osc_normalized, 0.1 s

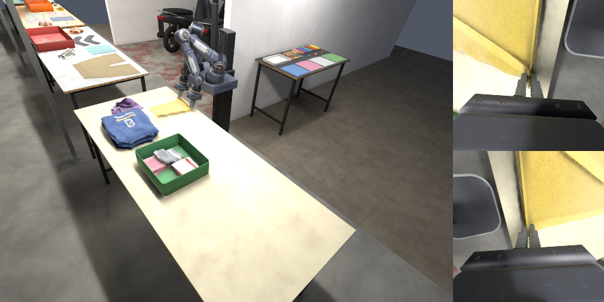R 334 37 28, 31 0 -95, 95 0 31, 4. L 335 220 29, 31 0 -95, -95 0 -31, 8. Base. Camera 1264 1683 1045, -52 -56 -64, -77 63 8

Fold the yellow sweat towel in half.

[0.012, 0.001, 0.003, 0.000, 0.005, 0.001, 0.57, 0.011, 0.001, 0.002, 0.000, 0.000, 0.000, 0.49, 0.000, 0.000, 0.000]
